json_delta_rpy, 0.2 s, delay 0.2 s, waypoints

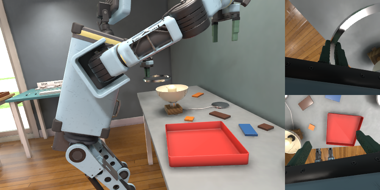R 552 -265 437, 0 0 -100, 0 -100 0, 110. L 396 445 207, -1 0 -100, 51 -86 0, 12. Base. Camera 26 -936 438, 21 94 -26, 96 -25 -10

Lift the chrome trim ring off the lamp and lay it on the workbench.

{"right": {"position": {"x": -0.4, "y": 0.1, "z": 0.0}, "rotation": {"roll": 0.0, "pitch": -0.1, "yaw": 0.0}}, "left": {"position": {"x": -2.4, "y": 22.4, "z": -74.2}, "rotation": {"roll": 0.7, "pitch": 0.2, "yaw": 0.0}, "grip": 0.08}, "base": {"forward": 0.3, "left": 0.0, "turn_left": 0.0}}
